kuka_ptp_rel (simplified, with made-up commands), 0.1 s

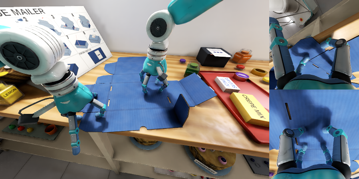R joints 91 21 -112 76 103 -52 18, 472 -71 15, 1 0 -100, 66 75 1, 62, tips 0 -38 123, 37 0 123, 0 38 123, -37 0 123. L joints 50 45 -74 117 60 -77 -5, 331 141 3, 1 -13 -99, -7 99 -13, 42, tips 0 29 111, 96 0 109, 0 -27 111, -95 0 110. Torso joints 531. Base. Head 0 41. Camera 157 0 273, 75 0 -66, 0 -100 0

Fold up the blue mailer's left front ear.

R: GRIP(68.1)
R: SET_ring({ring_x -1.0, ring_y 0.0, ring_z 0.2})
L: GRIP(39.7)
L: SET_thumb({thumb_x 0.0, thumb_y -0.9, thumb_z 0.4})
